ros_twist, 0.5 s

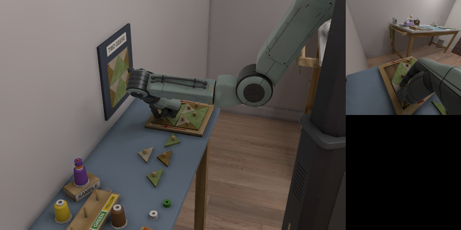R 426 380 886, 44 13 -89, 21 -98 -4, 1, tips 20 41 149, 22 69 151, 8 53 83, -13 50 74. Base. Camera -757 566 1603, 84 -16 -52, -19 -98 -1

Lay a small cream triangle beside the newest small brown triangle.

twist: {linear: {x: 0.000, y: 0.000, z: 0.001}, angular: {x: 0.00, y: 0.00, z: 0.00}}
gripper: {position: 0.005}
thumb: {thumb_x: -0.002, thumb_y: -0.011, thumb_z: 0.001}
index: {index_x: -0.001, index_y: 0.011, index_z: 0.001}
middle: {middle_x: 0.000, middle_y: 0.000, middle_z: 0.000}
ring: {ring_x: 0.000, ring_y: 0.000, ring_z: 0.000}
cmd_vel: {linear: {x: 0.000, y: 0.000}, angular: {z: 0.000}}
